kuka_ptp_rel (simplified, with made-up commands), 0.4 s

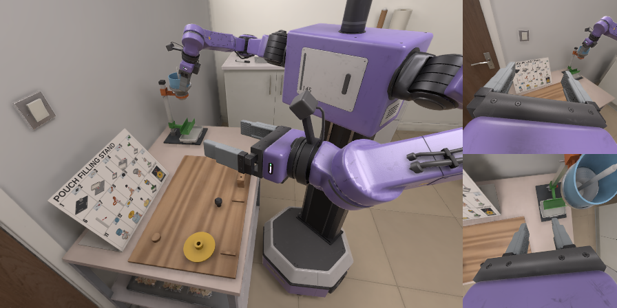R joints 112 114 83 131 19 128 10, 336 -541 365, 16 -41 -90, -73 -66 17, 48. L joints 129 54 44 107 47 -41 67, 545 80 488, 27 -96 -7, -96 -26 -14, 94. Torso joints 833. Base. Camera 733 351 710, -45 -65 -62, -79 61 -6

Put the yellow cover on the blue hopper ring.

R: PTP_REL {A1 0.94, A2 -13.81, A3 -11.70, A4 -0.21, A5 3.70, A6 -7.23, A7 15.16}
L: PTP_REL {A1 0.03, A2 0.02, A3 -0.01, A4 0.05, A5 -0.01, A6 0.03, A7 -0.01}
